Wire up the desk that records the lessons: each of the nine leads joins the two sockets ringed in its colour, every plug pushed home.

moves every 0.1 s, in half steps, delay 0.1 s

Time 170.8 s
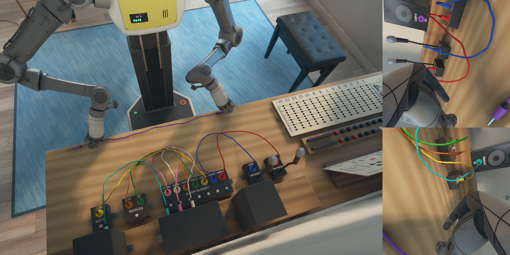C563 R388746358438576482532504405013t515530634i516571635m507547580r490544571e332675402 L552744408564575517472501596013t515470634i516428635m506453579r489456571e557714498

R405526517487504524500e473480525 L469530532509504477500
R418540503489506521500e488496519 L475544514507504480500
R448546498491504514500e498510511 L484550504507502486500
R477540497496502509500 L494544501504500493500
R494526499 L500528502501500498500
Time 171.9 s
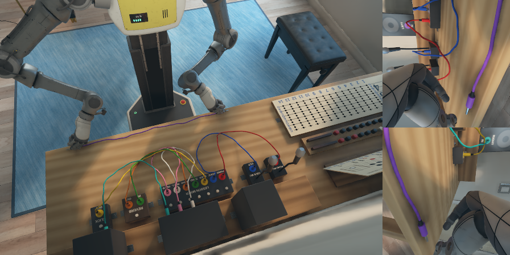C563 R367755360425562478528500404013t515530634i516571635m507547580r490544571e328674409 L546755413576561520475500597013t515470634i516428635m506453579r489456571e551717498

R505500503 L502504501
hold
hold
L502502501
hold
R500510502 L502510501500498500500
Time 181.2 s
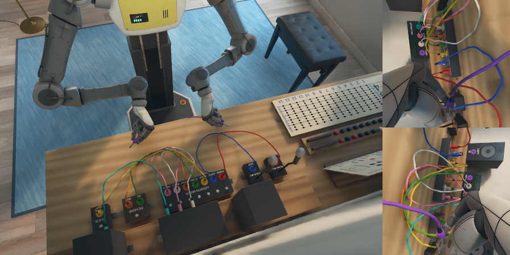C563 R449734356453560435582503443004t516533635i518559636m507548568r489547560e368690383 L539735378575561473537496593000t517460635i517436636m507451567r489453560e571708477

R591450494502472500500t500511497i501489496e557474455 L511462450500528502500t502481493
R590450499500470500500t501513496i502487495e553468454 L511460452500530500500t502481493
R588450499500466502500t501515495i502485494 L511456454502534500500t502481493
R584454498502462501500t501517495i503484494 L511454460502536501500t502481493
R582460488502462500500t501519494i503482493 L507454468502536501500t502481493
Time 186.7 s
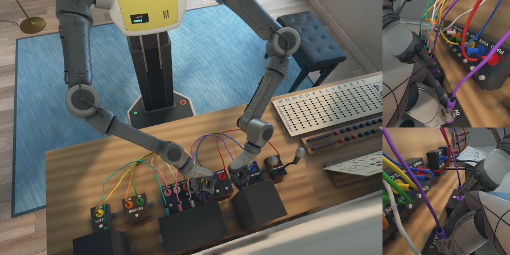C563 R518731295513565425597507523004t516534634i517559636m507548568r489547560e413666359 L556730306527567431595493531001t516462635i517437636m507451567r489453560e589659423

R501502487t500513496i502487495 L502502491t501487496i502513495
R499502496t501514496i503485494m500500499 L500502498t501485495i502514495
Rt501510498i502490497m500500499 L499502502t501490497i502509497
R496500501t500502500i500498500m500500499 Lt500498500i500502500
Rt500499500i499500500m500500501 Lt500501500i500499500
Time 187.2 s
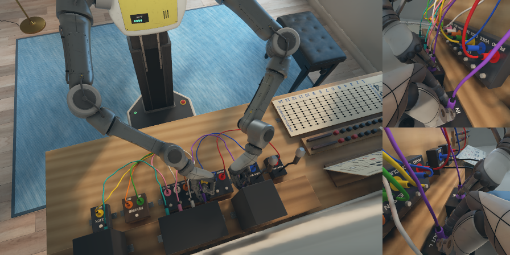C563 R519731294513565425597507523003t516534634i518559637m507548568r489547560e414665359 L556731305527567431595493531001t517461635i518437635m507451568r489453560e588658422

Ri499500500m500500501 Lt500501500
Rt500499500i500501500 Lt500501500i500499500
Rt500499500 Lt500501500
Rt500496500i500504499 L497500503t499504500i499497500
Rt499494500i499511499m500499504r500498504 Li499496499
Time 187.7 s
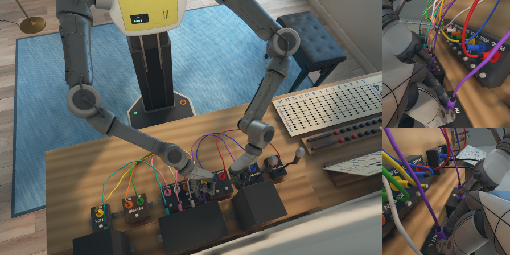C563 R519731294513565425597507523006t515532634i517560637m507548569r489547560e414665359 L556731304527567431595493531005t516464635i517434636m507451568r489453560e588658422

Rt500496500i499512496r500499506
Rt500499500i499508499m500497505r500499506 Li500499500m500500502r500502505
R496502509t500502500i499501500m500498505r500499506 L496502507t500501499m500503505r500503507
R489504523t501503500i500497501 L489504523t500500499m500502508r500503507
R484504535t500503500r500499503 L486504536i500501500m499500505r500501506
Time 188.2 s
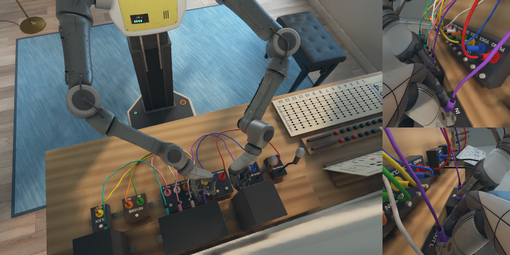C563 R518731294513565425597507523013t515529634i516571635m507545575r489544569e413665359 L556731305527567431595493531009t516467634i517431635m507453572r489456566e588658423

R483504539t500503500m500500502r500499502 L485502541m499500504
R483504533t501503500m500500502 L486502534
R490504519m500501502 L490502519m500500502
R495504505 Lm500500503
Rm500501501
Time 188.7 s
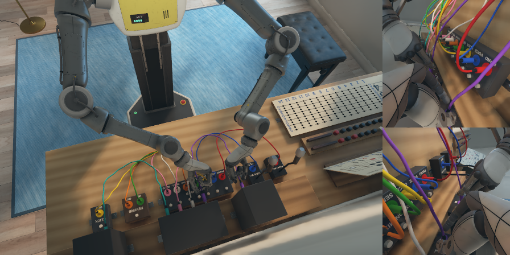C563 R515731302513565425597507523008t516533634i517568635m507546578r489543571e407668359 L553731313527567431595493531008t516467634i517431635m507454577r489457571e591663430

Rt500502500i500499500m500501502 Lt500499500i500502500m500499502r500500501
Rt501504500i500496500 Lt500496500i500505500m500499501
Rt501504500
Rt500504500i500496500 Lt501496500i501505500
Rt501504500i501496500 Lt501496500i501505500
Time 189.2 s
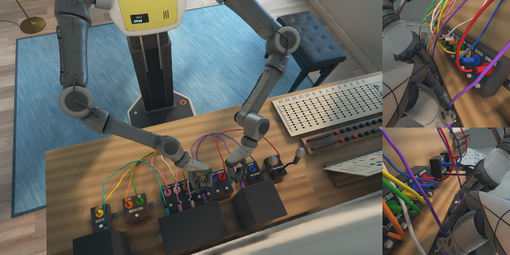C563 R515732302513565425597507523003t516537634i517565635m507547580r489543571e407668359 L553731313527567431595493531003t516464634i517436636m507453580r489457572e592663430

Rt501504500i501496500 Li501505500
Rt501504500i501496500 Lt500497500i500505500
Rt501504500i500496500 Lt500497500i500505500
Rt500501500i500499500 Lt500498500i500503499
Rt501507498i501493498m500500498r500500499 Lt501491497i502510496m500500498r500500498
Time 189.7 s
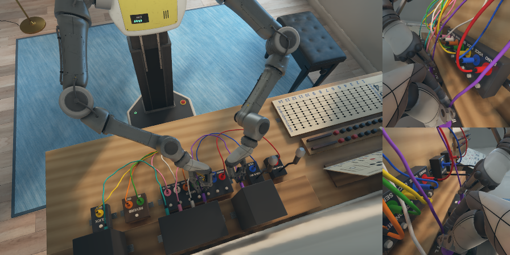C563 R515732302513565425597507523000t517541635i517561636m507547580r489543571e407668359 L553731313527567431595493531000t517461635i517441637m507453580r489457572e592663430

Rt501512496i502488496m500500496r500500497 Lt502484495i503517494m500500496r500500497
Rt501514495i502486495 Lt502479493i503519492r500500497
R500500500t501514495m500500496r500500497 L500502500t502478493i503519492m500500497r500500497
R501500494t501514495i502487495m500500497r500500497 L502502493t503478493i501519492m500500497r500500497
R503500485t501514495i502486495m500500497r500500497 L503502487t503478493m500500497r500500497
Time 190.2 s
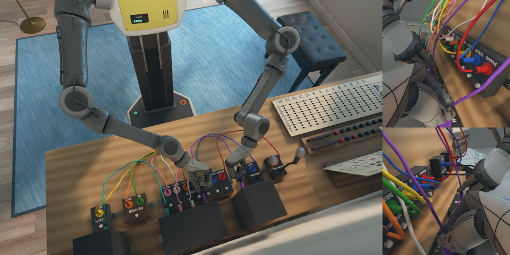C563 R516732301513565425597507523000t517542634i518559635m507547575r489543568e407668359 L553731313527567431595493531000t517460635i523445636m507453575r489457568e591663430

R503502479t502516494i503485494m500500497r500501497 L505500480t502477493i500519492m500500497r500499497
R504502474t502517494i503483494m500500497r500501497 L508502473t503477493m500500497r500499497
R505504468t502518493i503483493m500500497r500501497 L510502467t503478492m500500497r500499497
R506504466t502517494m500500497r500501497 L510502465t502478492m500500497r500499497
R508500463t502517494m500501497 L509502469t503478492m500499497
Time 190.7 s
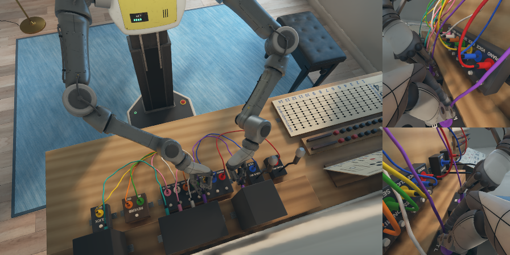C563 R516732298513565425597507523000t517542634i519558635m507547571r489544563e410667359 L554731309527567431595494531000t517460635i520445636m507453570r489455563e590661426

R507500469t502517494r500501498 L511500469t503477492r500499498
R506500472t502518494m500501499r500502499 L511498469t503477492m500499499r500499499
R507500468t502518494m500501499 L508494467t503478492r500499499
R507500468t502518494 Lt503478493
Rt502518494 Lt503478493
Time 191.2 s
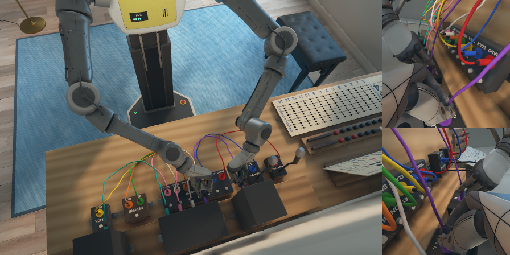C563 R517732297513566426597507523000t517541634i519557635m507549568r489547560e413667360 L555732308528568432595493532000t517459635i520446635m507452568r489454560e588659422

Rt502518494 Lt503478493
Rt502518493 Lt503478492
R504500472t502517494i502487494 L508496473t502479492
R499500486t500509496i500495497m500499504r500498503 L503496487t501489495i500509496m500501503r500501503
R496500501t499496499i498507500m500498508r500497507 L498496500t499503498i498493499m500502508r500501507
R496500507t498488501i497512501m500499507r500499508 L496496507t498511499i497483500m500501507r500502510
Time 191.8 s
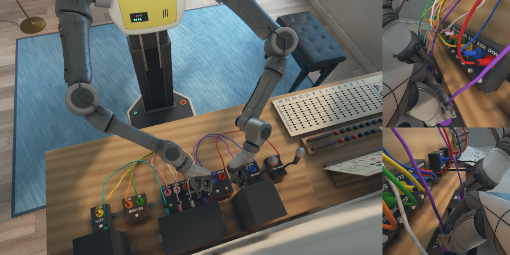C563 R517732296513565425597507523000t517542634i519559635m507548570r489545562e412667359 L555732308528568432595493532000t517459635i519445636m507452570r489454562e588660423

R494498510t498487501i497514501m500498505r500499506 L494494510t498513500i497483500m500500507r500502508
R495496514t498490501i498511501m500499504r500499505 L493494512t498512500i497485500m500500502
R494490518t499497500i499503500m499499504 L492492516500500500500t499504500i499496500m500500502
R493474522 L489482523t500499500i500501500m500500502
R493454529500502500500t500501500i500498500m500501502 L488474526502498501500
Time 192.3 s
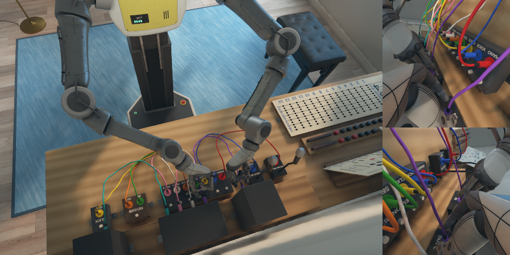C563 R516731299513565425597507523014t515529634i516573636m507546579r489543571e409667359 L554731310528567431595493532016t515472634i516426635m507453578r489457571e590661427

R488436536503506497500e473442476 L488470526506492509500m500500502
R482426544507508496500m500501501e467434475 L487470522510486516500
R470426544510508498500 L487476515515482519500
R456436548510508498500 L488484511518478522500
R444452549508508498500 L487488507518476524500
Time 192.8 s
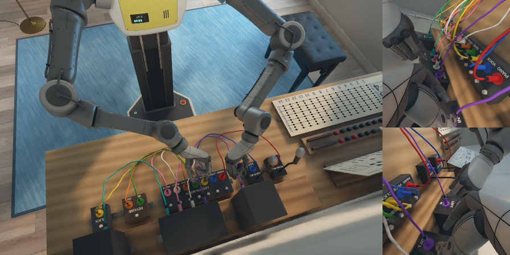C563 R511713309510568427598504518013t515530634i516572636m507547580r489543572e400655354 L552724316526576441591501541013t515470634i516428635m507454580r489457571e594658431

R434466549507510496500 L487492507518476524500
R428482550509510496500 L487494507518478524500
R424494549510510498500 L487496507518478524500
R421500548510508498500 L487496507518478524500
R420504544510508498500 L487498507518476524500
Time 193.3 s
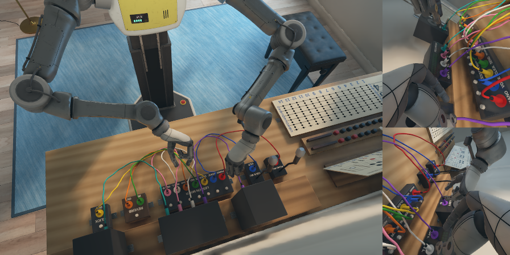C563 R494707322507573432600500510013t515530634i516572636m507547580r489543572e382651356 L549723318518590460578512561013t515470634i516428635m507454580r489457571e594656430

R418504543508510498500e427490522 L487498507518476522500
R417502539508510498500e428484524 L487500507518478522500
R416502535510510498500 L487500505518478524500
R414502529509508496500 L487502505518476524500
R415504523507508496500 L488504503518476524500
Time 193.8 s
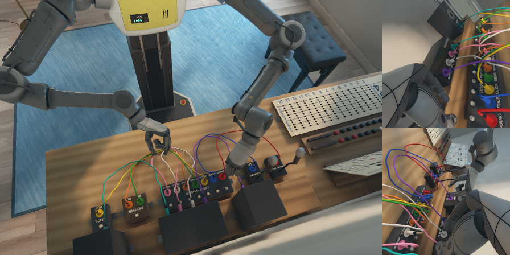C563 R472707332504578437600496502013t515530634i516572636m507547580r489543572e362650363 L545723320503598478561515578013t515470634i516428635m507454580r489457571e593656428

R413504515508508498500 L490508502518478524500
R414504502508510498500 L490514500518478522500
R412504493510510498500 L488518501518476522500
R412502486510510498500e436454542 L489522498518476524500
R411500482508508498500e444446540 L491526496518478524500
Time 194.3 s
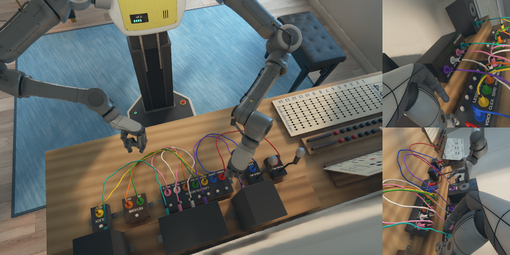C563 R449707334502582443600493493013t515530634i516572636m507547580r489543572e342646375 L541726320485599494539512591013t515470634i516428635m507454580r489457571e591659426

R411500482508508498500 L491530496518478524500
R413498482507510496500 L491534496516476523500
R418498483507510496500 L491538496515478521500
R430500484506506499500 L491540498515482519500
R452502489504504499500 L494540499509488512500e482512486
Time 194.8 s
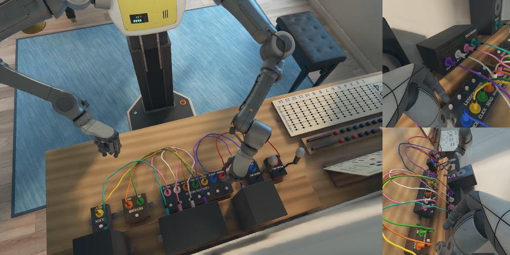C563 R426707329500586449598491485013t515530634i516572636m507547580r489543572e328634387 L538734319464593504518503598013t515470634i516428635m507454580r489457571e586664424

R474502494 L498532500503492505500
R489500498 L500518502
R499500502
L502502501500500500500
hold
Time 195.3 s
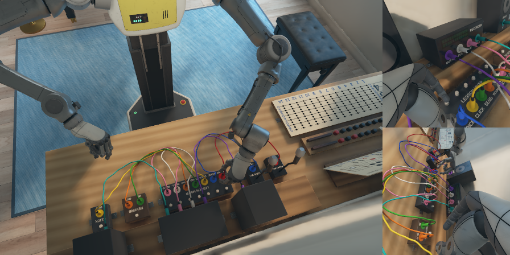C563 R421707327500587450598491484013t515530634i516571636m507547580r489543572e325631391 L537740319460591505513500599013t515470634i516428635m507454580r489457571e584667422

L500500502
hold
hold
R503500503 L503500503
R505500505 L505500503t500501501
hold
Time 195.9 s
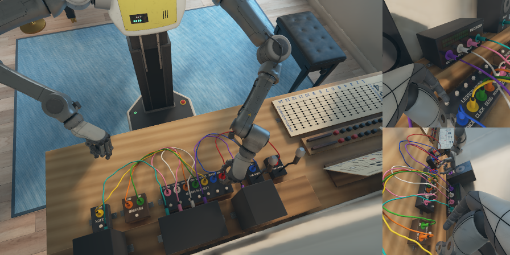C563 R421707327500587450598491484013t515530634i516571636m507547580r489543572e325631391 L537739319460591506513500599012t515470634i516428635m507454580r489457571e583667422

hold
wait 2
L495506503
L486510503
L479514505t500500499
L476514504
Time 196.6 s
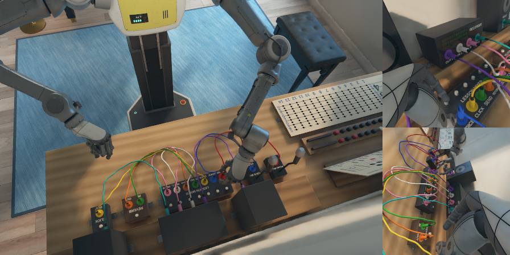C563 R422707328500587450598491484013t515530634i516571636m507547580r489543572e325631391 L536740319460591506513500599013t515470635i516428635m507454580r489457571e583667422

L478514503
L484510504
L493506504
hold
hold
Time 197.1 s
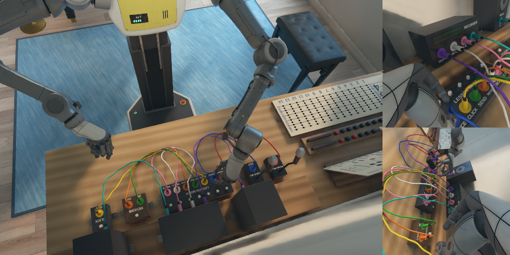C563 R422707327500587450598491484013t515530634i516571636m507547580r489543572e325631391 L532743319460591506513500599013t515470634i516428635m507454580r489457571e581670422

Lt500499500i500501500
Lt501496500i500504500
hold
Lt501496500i500504500
Lt500496500i500504500
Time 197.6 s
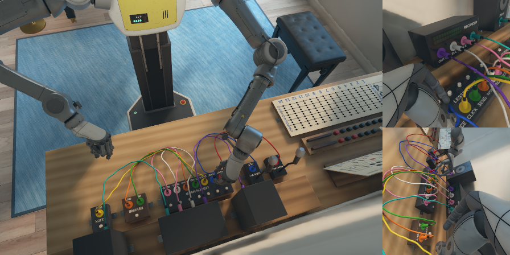C563 R422707328500587450598491484013t515530634i516571636m507547580r489543572e325631391 L532743319460591506513500599010t515469634i517431635m507454580r489457571e581670422

R500502502 Lt501496500i501504500
Lt501495500i501505500
Lt501494500i500505500
Lt501494500i500504500
Lt500497499i500505500
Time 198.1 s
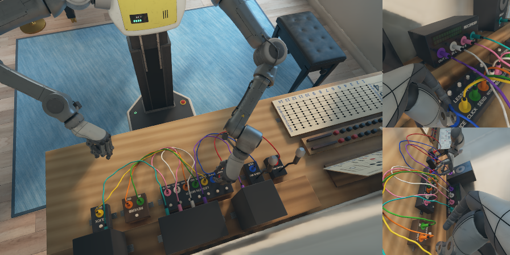C563 R422707327500587450598491484013t515530634i516572636m507547580r489543572e325631391 L532743319460591506513500599005t516467635i517437636m507453580r489457571e581670422

Lt501492498i501505499
Lt502486496i502511496m500500497r500500498
L499504502t502480494i503516494r500500497
Lt502485496i502511496m500500496r500500497
Lt502486496i502511496m500500497r500500497
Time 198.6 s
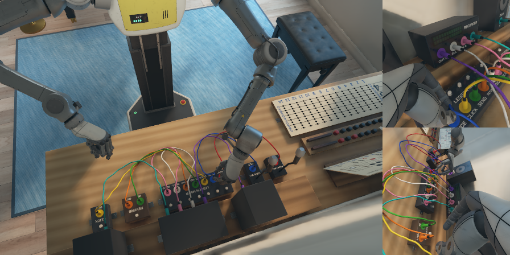C563 R422707327500587450598491484013t515530634i516571636m507547580r489543572e325632391 L532743319460591506513500599002t516465635i518440636m507453578r489457569e581670422

Lt501490497i501510496m500500497r500500497
L501502504t501490497m500500497r500500497
Lt501489497m500500497r500499497
Lt501489497m500500497r500499497
Lt501489497i502511496m500500497r500499497
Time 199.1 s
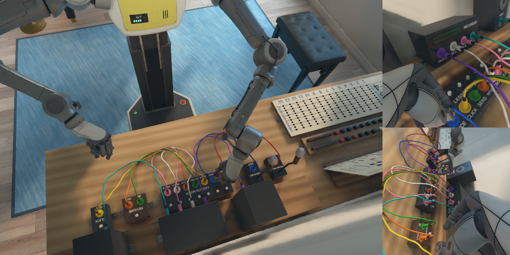C563 R422707327500587450598491484013t515530634i516572636m507547580r489543572e325631391 L532743319460591506514500599000t517460634i518442635m507453573r489456565e581670422

L500504502t501489496m500500497r500499497
L500510502t501488496i502513495m500499497
L499516504t501487496r500499499
L499522504t501487496m500499498r500498499
L501528504t501487496m500499499
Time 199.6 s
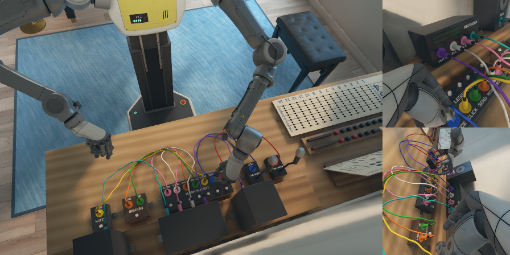C563 R422707328500587450598491484013t515530634i516571636m507547580r489543572e325631391 L532744319460591505513500599000t517459634i518442635m507452569r489455561e580671422

L499534504t501488496
L497536505t501488496
L498540507t501491497i502509497
L497540505t500492498i501508498m500501501r500501501
L495536505t500495499i501505499m500501502r500501502
